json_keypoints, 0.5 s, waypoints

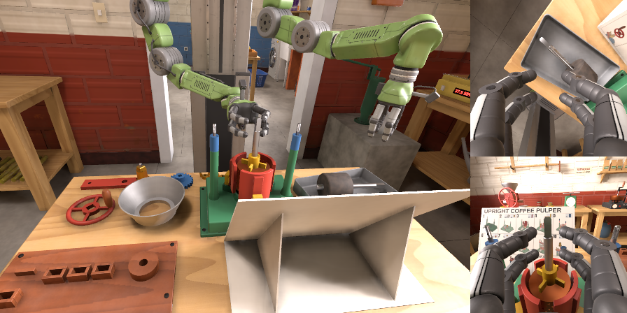R 498 42 251, 100 9 1, 9 -100 -1, 30, tips 18 -23 147, 18 23 146, -18 23 147, -18 -23 147. L 473 431 220, 0 0 -100, 65 -76 0, 33, tips 19 25 147, 18 -25 147, -18 -24 147, -18 25 146. Base. Camera 1051 -90 490, -85 14 -50, 13 99 5
{"right": {"points": [378.6, 31.1, 249.4, 495.7, 67.1, 250.8, 500.4, 17.6, 250.5], "thumb": [18.4, -23.2, 147.0], "index": [18.4, 22.5, 146.4], "middle": [-18.4, 22.9, 146.5], "ring": [-18.4, -22.9, 146.7]}, "left": {"points": [473.3, 431.1, 340.0, 490.7, 410.9, 220.0, 456.0, 451.5, 220.0], "thumb": [18.5, 24.8, 146.6], "index": [18.4, -24.7, 146.6], "middle": [-18.4, -24.5, 146.7], "ring": [-18.4, 24.7, 146.5]}, "base": [0.0, 0.0, 0.000]}

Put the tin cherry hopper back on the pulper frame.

{"right": {"points": [351.0, 28.4, 248.8, 468.2, 64.2, 250.4, 472.8, 14.8, 250.1], "thumb": [18.4, -23.1, 147.0], "index": [18.4, 23.6, 146.0], "middle": [-18.4, 23.3, 146.5], "ring": [-18.4, -23.4, 146.3]}, "left": {"points": [473.2, 430.6, 340.4, 490.7, 410.4, 220.4, 455.9, 451.2, 220.4], "thumb": [18.5, 24.8, 147.0], "index": [18.4, -24.5, 146.7], "middle": [-18.4, -24.6, 146.5], "ring": [-18.4, 23.9, 146.6]}, "base": [-0.1, 0.0, 0.000]}
